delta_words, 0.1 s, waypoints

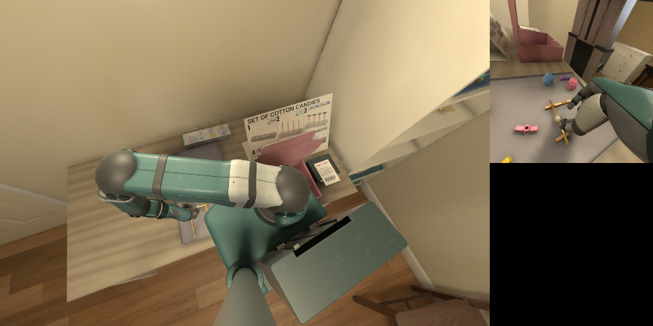R -229 886 176, 23 91 36, 85 -1 -52, 14, tips 15 26 124, 15 67 126, 6 44 74. Base. Head -30 66. Camera 943, 0 91 41, 100 0 0

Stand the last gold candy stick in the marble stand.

R right 5 down 15 away 5 tipaway 0 open 1t500500500i499501500m500500499 B500500500 E501499
